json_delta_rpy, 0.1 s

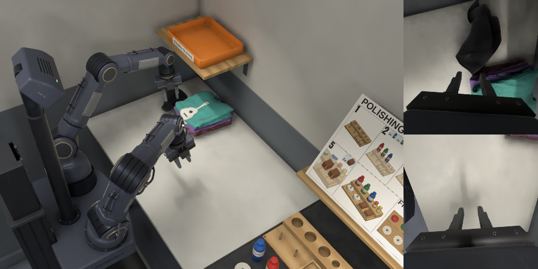R 403 -130 158, 21 0 -98, 98 1 21, 32. L 585 269 99, 9 -6 -99, 95 -31 11, 42. Base. Camera -160 -1043 1404, 40 57 -72, 83 -55 3

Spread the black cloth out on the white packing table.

{"left": {"position": {"x": 2.1, "y": -0.3, "z": -3.6}, "rotation": {"roll": -1.5, "pitch": 0.5, "yaw": 3.8}}}
